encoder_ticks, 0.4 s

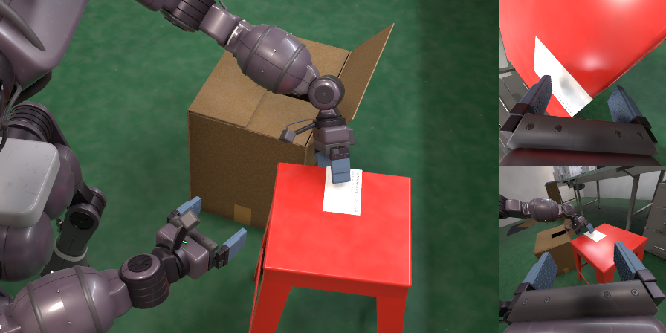R joints 27 30 -13 121 92 -27 107, 566 -96 641, 54 84 -7, 84 -54 -1, 94. L joints 64 44 -25 69 79 -53 24, 770 230 456, 20 -58 -79, -27 74 -61, 94. Torso joints 26. Camera 701 -995 1760, -6 68 -73, 99 13 3
2351,2395,1905,3427,3099,1742,3263,94,2780,2547,1765,2832,2952,1443,2324,94,26

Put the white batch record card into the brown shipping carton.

2351,2395,1905,3427,3100,1742,3262,94,2789,2528,1761,2800,2948,1452,2307,94,26
